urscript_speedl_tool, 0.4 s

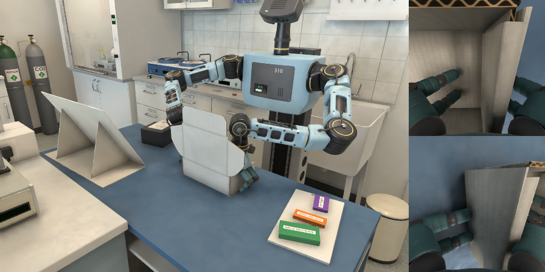R -21 519 964, 38 86 -35, 64 -51 -57, 10, tips 19 -13 106, 19 13 107, -19 13 107, -19 -13 105. L 115 523 833, 1 100 -1, 73 -1 -68, 49, tips 19 33 116, 19 -33 116, -19 -33 116, -19 33 116. Base. Camera 1407, 0 38 93, 100 -1 0

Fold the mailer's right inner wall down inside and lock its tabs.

speedl(in_tool([0.000, -0.008, 0.014, 0.00, 0.00, 0.00]), a=5) # right
rq_move(239) # right
set_thumb([0.000, 0.000, 0.000]) # right
set_index([0.000, -0.001, -0.003]) # right
set_middle([0.000, 0.000, 0.000]) # right
set_ring([0.000, 0.000, 0.000]) # right
speedl(in_tool([0.000, 0.000, 0.000, 0.00, 0.00, 0.00]), a=5) # left
rq_move(141) # left
set_thumb([0.000, 0.000, 0.000]) # left
set_index([0.000, 0.000, 0.000]) # left
set_middle([0.000, 0.000, 0.000]) # left
set_ring([0.000, 0.000, 0.000]) # left
set_base([0.000, 0.000, 0.000])
